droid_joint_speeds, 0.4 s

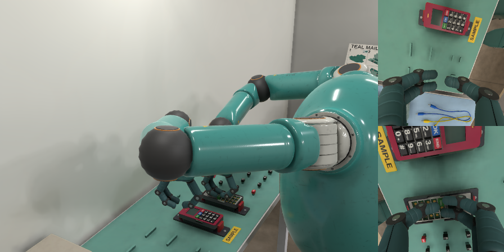R joints 82 29 -81 107 -105 82 -79, 347 12 838, 0 1 -100, 99 -11 0, 2, tips 0 -11 130, 12 10 131, -12 6 130. L joints 88 81 -82 129 -87 76 -105, 347 249 941, -1 0 -100, -99 -14 1, 12, tips 0 15 130, 12 -14 130, -12 -14 130. Torso joints 480. Base. Camera -147 1015 1555, 48 -79 -39, -86 -51 -2

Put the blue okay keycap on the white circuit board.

[0.00, 0.00, 0.00, 0.00, 0.00, 0.00, 0.00, 0.90, 0.000, -0.008, 0.000, 0.000, 0.008, 0.000, 0.000, 0.015, 0.001, 0.00, 0.00, 0.00, 0.00, 0.00, 0.00, 0.00, 0.91, 0.000, 0.000, 0.000, 0.000, 0.000, 0.000, 0.000, 0.000, 0.000, 0.000, 0.000, 0.000, 0.000]
